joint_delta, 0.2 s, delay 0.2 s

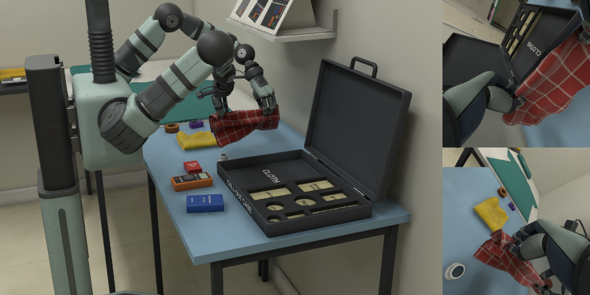R joints 133 15 62 110 20 -14 -68, 417 91 946, 16 6 -99, 6 100 7, 0, tips 13 35 102, 18 47 105, 3 48 105, -10 44 103. L joints 140 -5 -7 84 -47 -28 -52, 568 88 940, 19 9 -98, -18 98 5, 1, tips 13 -33 103, 17 -47 105, 3 -46 104, -11 -43 103. Torso joints 613. Base. Camera -72 -1476 1484, 28 89 -37, 95 -31 -2

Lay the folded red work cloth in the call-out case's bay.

R514586479552509484456499t502512495i499491497m500496498r500499500 L494458543472526508550499t502485494i499510496m500504499r500500500 B500500500
